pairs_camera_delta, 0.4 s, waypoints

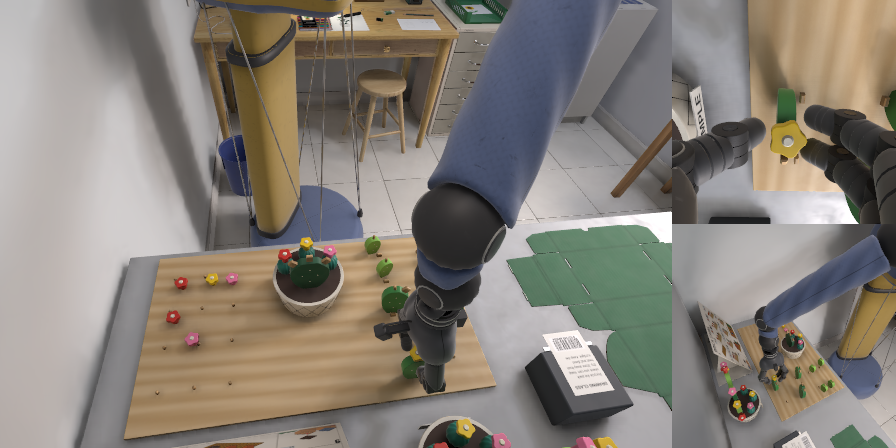R 146 231 653, 5 63 77, -13 -76 63, 29, tips 0 -26 176, 15 25 178, -15 25 178. Base. Camera 740, 4 -66 -75

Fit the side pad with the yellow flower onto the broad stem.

position x=+9 y=+19 z=+29 rotation rx=-4.5 ry=-15.1 rz=+14.3 thumb thumb_x=+0 thumb_y=+0 thumb_z=+0 index index_x=+0 index_y=+0 index_z=+0 middle middle_x=+0 middle_y=+0 middle_z=+0 | base forward=+0 left=+0 turn_left=+0.0
